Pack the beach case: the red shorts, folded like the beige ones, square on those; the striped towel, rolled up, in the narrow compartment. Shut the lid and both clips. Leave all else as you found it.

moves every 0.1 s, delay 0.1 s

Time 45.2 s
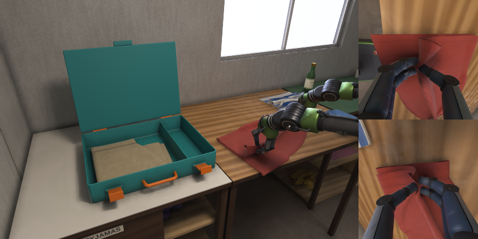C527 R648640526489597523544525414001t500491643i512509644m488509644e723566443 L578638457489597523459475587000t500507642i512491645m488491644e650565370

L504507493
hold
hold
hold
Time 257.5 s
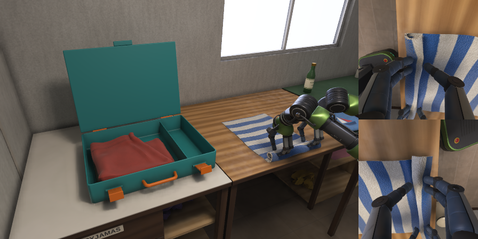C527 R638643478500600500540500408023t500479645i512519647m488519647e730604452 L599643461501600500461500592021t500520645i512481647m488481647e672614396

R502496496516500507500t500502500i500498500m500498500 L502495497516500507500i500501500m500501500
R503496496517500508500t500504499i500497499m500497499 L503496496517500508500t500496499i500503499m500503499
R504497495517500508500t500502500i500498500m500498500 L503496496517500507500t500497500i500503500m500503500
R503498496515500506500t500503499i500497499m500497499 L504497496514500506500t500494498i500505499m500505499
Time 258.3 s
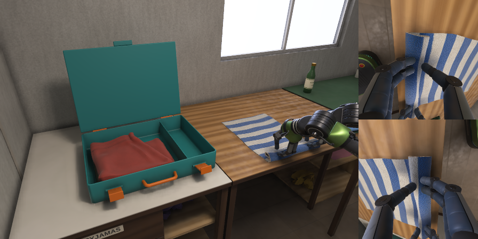C527 R639641476486594531538534414008t500488643i512513645m488513645e738610445 L600641459487594531463467587011t500514644i512486646m488486646e684620384

R501499500487500494500t500497502i500501501m500501501 L501499500487500494500t500502501i500499501m500499501
R500499502483500493500m500505502 L500499501483500493500
R501500502482500492500t500491504 L500500501482500492500
R501500501481500492500 L501500501481500492500i500499500m500499500
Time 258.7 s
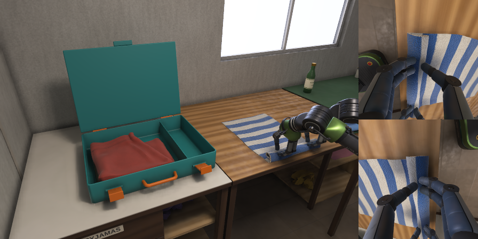C527 R639641475492598519539521410006t500488644i512512646m488511646e735608446 L600641459493598519462479590011t500514645i512487647m488486647e680618388

R501499500484500494500 L501499501484500494500
R501499500
hold
hold
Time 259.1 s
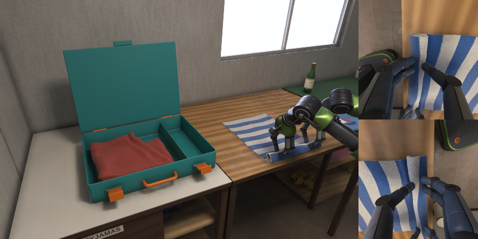C527 R639642475500600500540501408012t500485646i512514646m488514646e731604450 L600642459500600500461500592012t500515645i512486647m488486647e673615394

R502499500500500500500
R501499500
hold
hold
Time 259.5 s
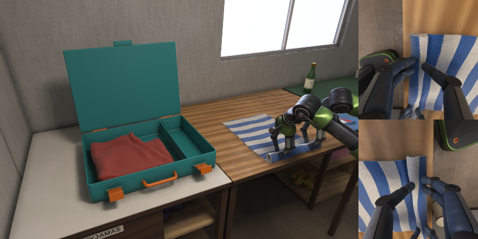C527 R639642475500600500540500408012t500485646i512514646m488514646e731604451 L600642459500600500461500592012t500515645i512486647m488486647e673615394

R501500500497500499500t500499500i500501500m500501500 L501499500497500499500t500501500i500499500
R501500501493500497500t500498500i500502500m500502500 L501500500493500497500t500502500m500499500
R501501502489500495500 L500500501488500495500i500499500
R500501502485500494500t500498500i500502500 L500501502485500494500i500498500m500498500
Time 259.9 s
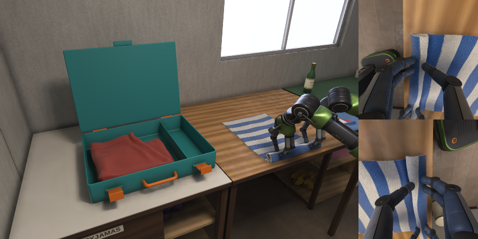C527 R639642475501600497540497408014t500484646i512515646m488515647e730604451 L600642459502600497461504592014t500516645i512485647m488485647e672614396

R500501502483500493500m500501500 L500501502483500493500t500501500
R500501502482500492500m500501500 L501501502482500493500t500501500i500498500m500498500
R501500502482500492500t500499500i500501500m500501500 L501500501482500493500t500501500
R501500502482500493500t500499500i500501500m500501500 L500500501482500493500t500502500i500499500
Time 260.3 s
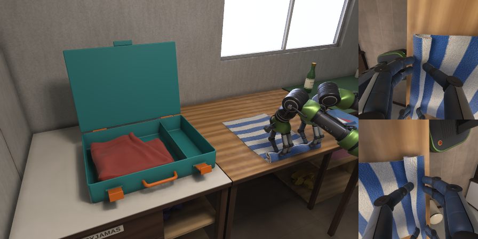C527 R639643475510597478539476411017t500482646i512517647m488516647e724599456 L600642459510597477462525589017t500517645i512483647m488484647e665609403

R501500502482500493500i500501500m500501500 L500501501482500493500m500499500
R500500502482500493500t500497500i500503500m500503500 L500501501483499493500t500504501i500498500m500497500
R500499501486500494500 L501500500487500495500t500504501m500498500
R501499500492501497500t500496500i500504500m500504500 L502499499492500497500t500507501i500496500m500497500
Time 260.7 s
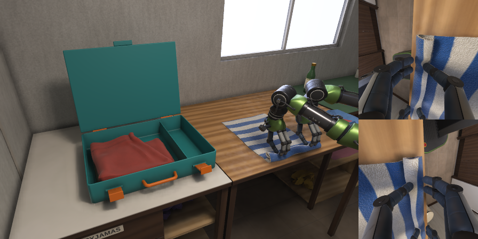C527 R639643475519588457535453419020t500481646i512518647m488518647e718592463 L600643459518588457465547581019t500518645i512482647m488482647e659602412

R502499498 Lt500507501i500497500
R503499497t500495500i500503500m500503500 L503499497t500508501i500496500m500496500
R503498497 L503500496t500507501
R503498497t500495500i500503500m500503500 L502500496t500507500i500497500m500497500
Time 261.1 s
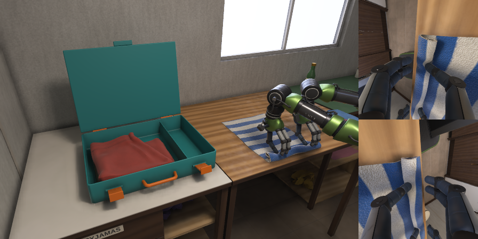C527 R639643475521585451533447422029t500476646i512522647m488522647e717590465 L600642458521585451467553578029t500524645i512478647m488478647e658600414

R502498497i500502500 L502500496501500500500t500506500
R502499497501500500500
hold
Lt500503501
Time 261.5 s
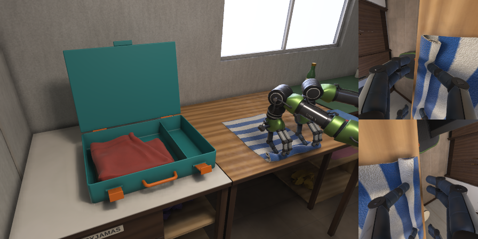C527 R639642474521585451533447422034t500473645i512524647m488524647e717590464 L601642457521585451467553578034t500528645i512476647m488476647e658601413

Lt500502501
Rt500501500 L501500499
Lt500501501
Ri500501500m500501500 Lt500502501i500499500m500499500
R502499499501499501500 L502500498501500501500
R502499498503500501500t500498500i500503500m500502500 L502500497503500502500t500504501i500497500m500497500
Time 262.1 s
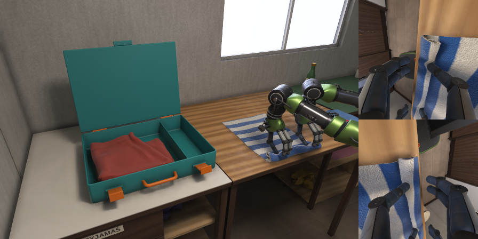C527 R639642474521585452533448422034t500473645i512525647m488525647e717590464 L601642457521585452467553578035t500527646i512475647m488476647e658601413

R503500496505500502500t500497500m500502500 L503500496505500502500i500498500
R503500495506500503500t500496500i500503500m500503500 L503501494507500503500t500506501i500497500m500496500
R505501493508500504500t500496500 L504502492508500504500t500505500
R505501492509500504500 L505502491510499504500t500505500
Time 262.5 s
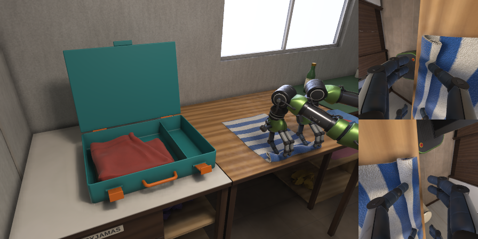C527 R640642473518588457535453419040t500471645i512528647m488527647e719593462 L601642456518588457465547581040t500530646i512472647m488472647e660603411

R506502490512500505500t500498500 L506503490513500505500
R506502489515500506500t500498500i500501500m500501500 L506504488515500506500i500499500
R506504488517500507500t500499500 L506505487516500507500
R506504488517500507500 L506506487516500507500
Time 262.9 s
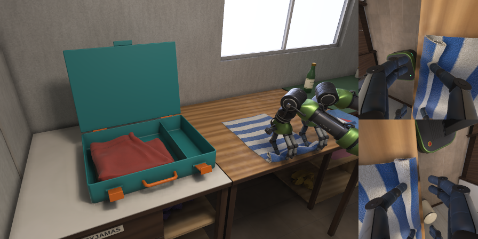C527 R641643470512595471538469413044t500468645i512529647m488529647e724599457 L602643454512595471463531587045t500533646i512471647m488471647e665609403

R506504489517500507500 L506506487517500507500t500501500
R506504490517500507500t500502500 L506506488518500508500t500498500
R505505491518500508500t500503499i500497499m500497499 L505507489518500508500t500496499i500504499m500503499
R505505491518500508500t500502500i500499500m500499500 L506506490518500508500t500497500i500501500m500501500
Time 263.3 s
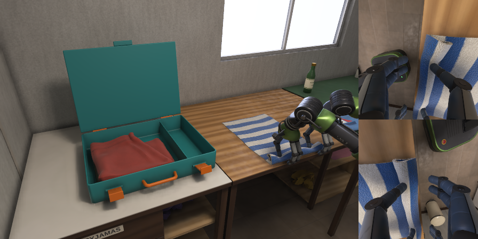C527 R643645467504600492539491408044t500468645i512529647m488529647e731605450 L604645450503600492461509592045t500533645i512471647m488471647e674616393

R505505491518500508500t500503500i500497500m500497500 L505505491518500508500t500496499i500504499m500504499
R504505492518500507500i500501500m500501500 L505505492518499508500t500498500i500499500m500499500
R504505494518500507500t500503500i500498500m500497500 L504505493519499508500t500497500i500503500m500502500
R503505495518500508500t500499500i500499500m500499500 L503505494519500508500t500498501i500499501m500499501
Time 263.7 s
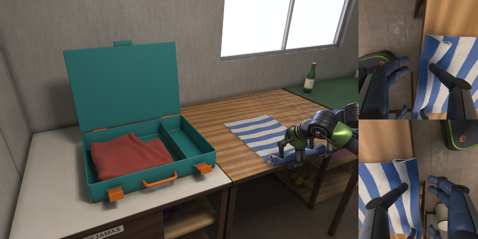C527 R644647464494599514539515409040t500470645i512527646m488527647e738609444 L605647448494599513461485591040t500530645i512473646m488473646e685620383

R503506496518500508500t500503500i500497500m500497500 L503505495519500508500t500497500i500503500m500503500
R502506497518500508500t500500501i500501500m500500501 L503505496518500508500i500499500m500501500
R502506497518500508500t500504500i500498500m500498500 L503505496518500508500t500496499i500503499m500503499
R502505497518500508500t500503500i500500501m500501500 L502505497519500508500t500497500i500500499m500501500
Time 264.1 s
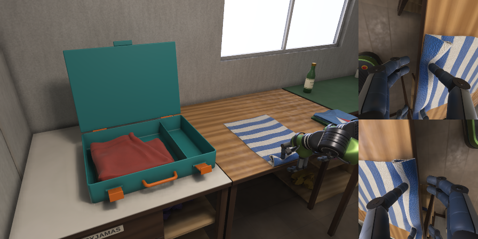C527 R644648463485592535536539415038t500470646i512526646m488525647e744612440 L605648447485593535464462585038t500530645i512474647m488474647e695622376

R502505497518500508500t500504499i500497500m500497499 L502504497519500508500i500502500m500502500
R502505498518500508500t500504500i500498500m500499500 L502504497519499508500t500492498i500506499m500506499
R502504499518500507500t500505499i500496499m500496499 L502503498519499508500t500499500i500500501m500501500
R501503501518500507500t500503500i500499500m500499500 L501503499518499508500t500492498i500505499m500505499
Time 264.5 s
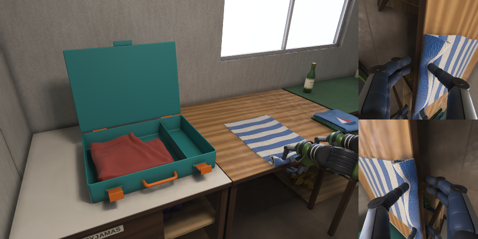C527 R644650463476580555532560426034t500473646i512524647m488524646e747614438 L605650447477581555469441574031t500527645i512478646m488478646e703622373

R501503502515500506500t500504499i500497499m500497499 L500502500515499507500t500498501i500499501m500499501
R501502502511500505500t500509497i500493498m500494498 L500501501512499506500t500496499i500503499m500503499
R501501501507500503500t500502500i500498500m500499500 Lt500489497i500509498m500509498
Rt500506499i500496500m500497500 L500499500504499502500t500499500i500501500m500501500
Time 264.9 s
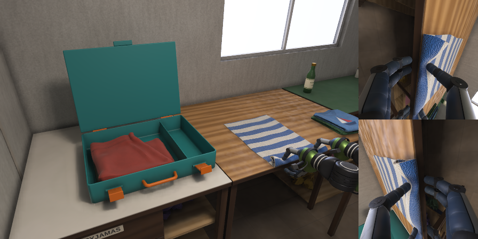C527 R644650464471568567527574438024t500477644i512519645m488519645e748614436 L605651447471568567473427563027t500524645i512480646m488480646e708622371

Rt500499501i500504501m500503501 Lt500500501i500496501m500496501
Rt500499501m500503501 Lt500502502
Rt500498501 L501499500500500500500m500496501
L501499500
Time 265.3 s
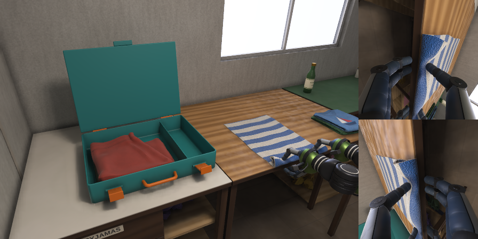C527 R644650464470566569527575439028t500476645i512521646m488521646e748614436 L605651447470566569474425561028t500524646i512479646m488479646e708622371

hold
Rt500501500m500499500 Lt500498499m500501500
R501499501m500500501 Li500501500m500501500
R501499501499500500500m500501500 L500499501i500499500m500501500
R500498501t500506498i500497499m500497499 L500498501499500500500t500495498i500503499m500503499
R500498501498500500500t500504500i500497501m500497500 L500497502t500497500i500503500m500502500
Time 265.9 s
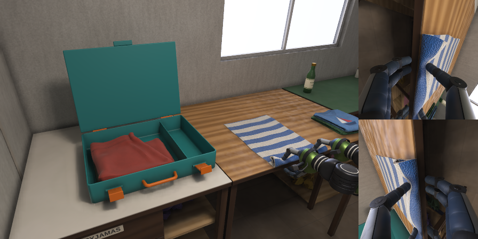C527 R644650464470567569527575439029t500476646i512522646m488522647e748614436 L605650447470567569474425561028t500524645i512478646m488479646e708622371

R500498501t500507498i500496499m500494499 Lt500496499m500503499
R501498501t500502500i500498500m500498500 L501497501499500499500t500489497i500507498m500508498
R501498501499500500500t500504499i500497499m500497499 L501497501498500499500t500500501i500500501m500500501
R501498501499500499500t500509497i500493498m500494498 L500497501t500494498i500504499m500504499
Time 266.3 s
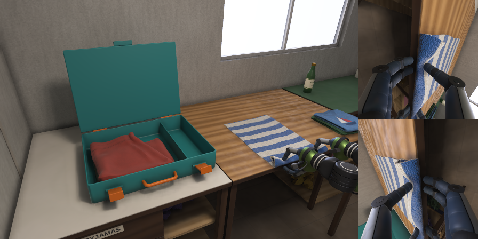C527 R644650464471568567527574438021t500480645i512518646m488518646e748614436 L605650448471568568473426562017t500518644i512483645m488484645e708622371

R501498501498500499500t500501500i500500501m500499500 L500498501t500500501i500500501m500500501
R501497500t500508498i500495499m500494499 L501498501498500500500t500495499i500504499m500504499
R501497500497500499500t500516493i500489496m500488496 L501497501497500499500t500487495i500510497m500510497
R501497500496500499500t500521490i500483493m500483493 L501496500496500498500t500478490i500517493m500517493
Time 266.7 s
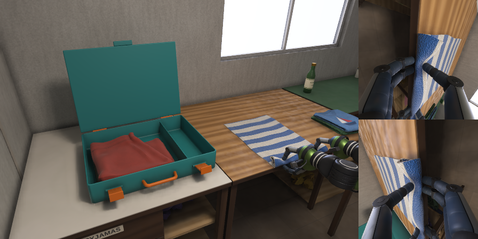C527 R643649465471569566527572436012t500484644i512514645m488513645e748614436 L605649448471569566473428564014t500516644i512485646m488486646e707622371

R501496501494500498500t500519491 L501495501494500497500i500515494m500516494
R501495501493500497500m500487495 L501495501493500497500
R501492501491500496500i500489496 L501493501490500496500t500483492i500512495
R500490501490500496500 L500491501489500496500
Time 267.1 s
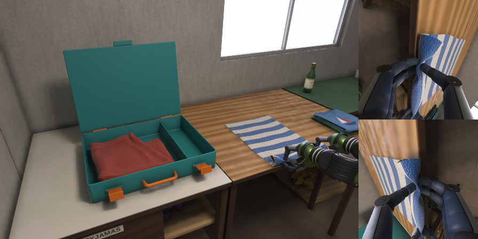C527 R643648465473575561529567431005t500488642i512510643m488510644e748614437 L605648448474575561470433569004t500512643i512490644m488491644e706622372

R500489501489500496500t500516493 L500489501488500495500
R500489501489500495500t500515493i500490496m500488495 L500489501488500495500t500486494i500512496m500512495
R501490502487500494500t500514494 L500490502486500494500t500487494i500511496
R500492503484500493500t500513495i500491497m500489496 L500492503484500493500t500488495i500510496m500511496
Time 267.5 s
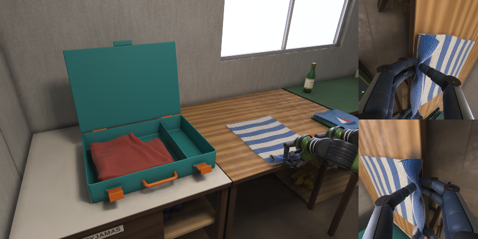C527 R643645465478584550533555423004t500489642i512510644m488511645e747614438 L604645449479584550467446577003t500510642i512490645m488490645e701622373

R500493503483500493500t500512495i500492497m500490496 L500493504482500492500t500489495m500510496
R500494504482500493500t500511496i500492497m500490496 L500493503481500492500t500490496i500509496m500509496
R500494504482500493500t500509497i500493498m500491497 L499493504481500492500t500491497i500508497m500509497
R499494504482500492500t500507497i500494498m500492497 L499494504481500492500t500492497i500507497m500508497
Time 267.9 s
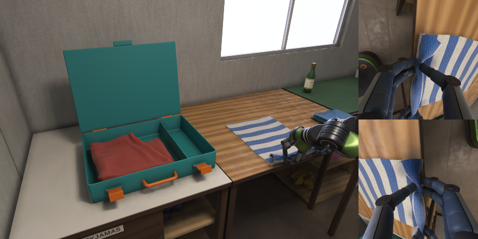C527 R643643466486594532537535414005t500490643i512511645m488512646e743612440 L604643449487594530463467587003t500510642i512489645m488490645e692622378

R499494504482500492500t500506498m500492497 L499494504481500492500i500507497
R499494504482500493500t500505498i500494498m500492497 L499495504481500492500t500495498m500507497
R500496504485500494500m500493497 L499495504484500494500t500496499i500505498m500506498
R500496504488500495500t500504499i500495498 L500496503488500495500t500497499m500505498
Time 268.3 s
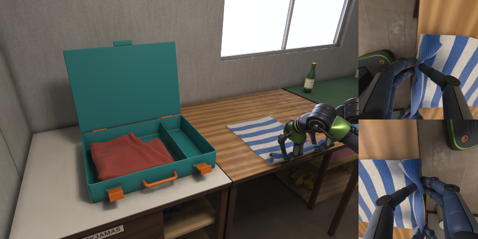C527 R643642467495599511539512409005t500490643i512512646m488512646e737609444 L603642450497600508461491592003t500509642i512489645m488490646e682619386

L501497502493500497500t500497500i500504499
Rm500493498 Lt500498500m500504499
R502499499499500500500 Li500503499
R501499500t500503499i500495498m500494498 Lt500499500m500503499
